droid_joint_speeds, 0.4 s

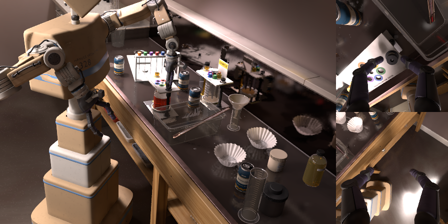R joints 102 80 -70 118 -84 4 -139, 415 -421 308, 54 17 -82, 3 -98 -18, 84, tips 0 -51 146, 0 50 146. L joints 121 19 -127 94 -62 26 -101, 428 219 197, 0 0 -100, 12 -99 0, 39, tips 0 28 146, 0 -28 147. Torso joints 568. Base. Camera 1007 -1440 1059, -28 82 -50, 93 36 7

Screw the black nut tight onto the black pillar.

[0.00, 0.00, 0.00, 0.00, 0.00, 0.00, 0.00, 0.33, 0.000, 0.000, 0.000, 0.000, 0.000, 0.000, -0.13, 0.05, 0.23, -0.05, -0.24, -0.09, 1.27, 0.69, 0.000, 0.000, 0.000, 0.000, 0.000, 0.000, 0.000, 0.000, 0.000, 0.000]
